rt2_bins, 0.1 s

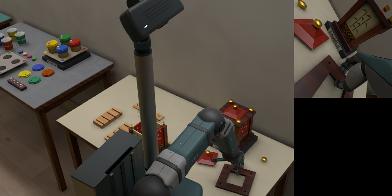R 96 642 16, 18 4 -98, -18 98 0, 31, tips 16 24 124, 24 70 125, 6 70 125. Base. Camera 509 -573 1361, -49 64 -59, 82 57 -7

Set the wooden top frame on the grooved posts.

0 128 128 130 128 128 128 211 128 128 128 128 128 128 128 128 128 128 128 128
